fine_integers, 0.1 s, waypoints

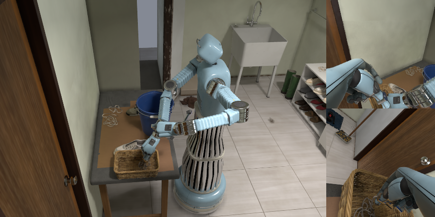R 478 311 112, 6 -27 -96, 64 75 -17, 0, tips 18 84 125, 19 94 127, 6 70 79, -10 65 58, -22 62 51. L 393 418 451, -24 -54 -81, -95 31 7, 30, tips 17 -51 128, 16 -127 127, 7 -69 82, -9 -63 71, -21 -61 63. Camera 526 1556 1477, -9 -79 -61, -99 10 1
47777,31136,11222,9957,28043,-3526,0,1808,8420,12483,1859,9386,12704,644,7023,7941,-1003,6468,5768,-2195,6221,5124,39272,41781,45072,15287,-20576,4129,2999,1662,-5141,12779,1586,-12667,12729,667,-6913,8183,-942,-6330,7095,-2051,-6087,6268

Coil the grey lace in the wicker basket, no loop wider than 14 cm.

47121,30168,8884,9982,28093,-3309,0,1797,10208,11619,2226,7275,11843,704,6915,7651,-1000,6474,5786,-2085,6108,5242,39230,41773,45054,15228,-20524,4252,3032,1587,-5165,12758,1590,-12634,12729,582,-6959,8149,-957,-6321,7065,-2002,-6107,6150
